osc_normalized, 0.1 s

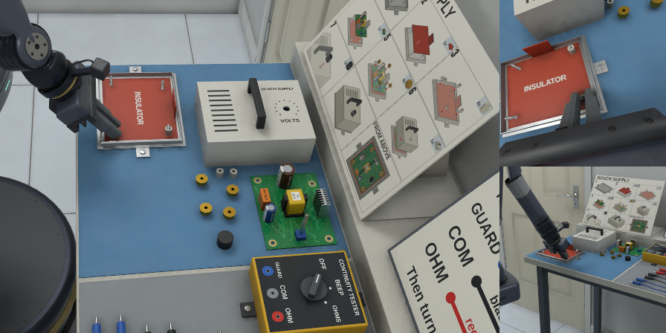R 422 -42 24, 56 17 -81, 29 -96 0, 11. Base. Camera 654 -847 886, 1 67 -74, 98 12 13

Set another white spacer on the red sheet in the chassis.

[-0.001, 0.001, -0.010, 0.000, 0.000, 0.000, 1.00, 0.000, 0.000, 0.000]
